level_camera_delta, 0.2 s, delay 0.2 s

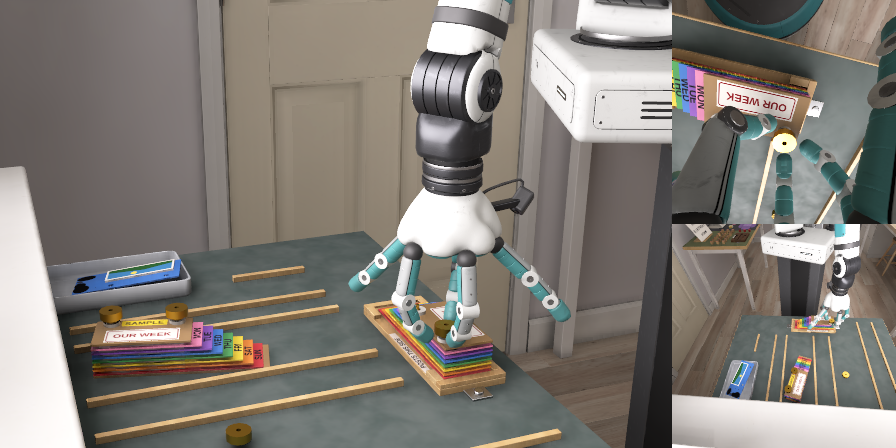R 115 435 896, 0 100 0, -36 0 -93, 36, tips 0 -26 147, 113 -37 129, 15 21 147, -15 21 146, -111 -36 131. Base. Camera 1264, 0 34 94, 100 0 0

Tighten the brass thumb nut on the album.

R500500500500405500499i500500500m500500500r500500500l498499499 B500500500
